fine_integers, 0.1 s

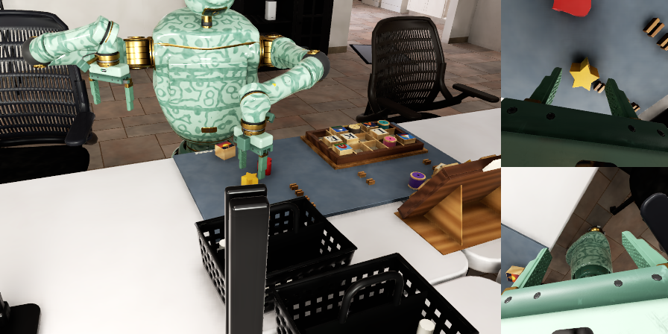R 397 -304 195, 1 -1 -100, -51 -86 0, 110. L 632 87 71, 0 0 -100, 83 55 0, 68. Base. Camera 1687 -101 681, -86 15 -49, 16 99 3
39690,-30367,19489,30254,-8347,140,11000,63150,8741,7070,-14862,-27657,39,6792,0,0,0

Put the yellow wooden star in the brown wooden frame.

39681,-30344,19499,30252,-8346,141,11000,63061,8894,5678,-14801,-27686,36,6792,2,1,1
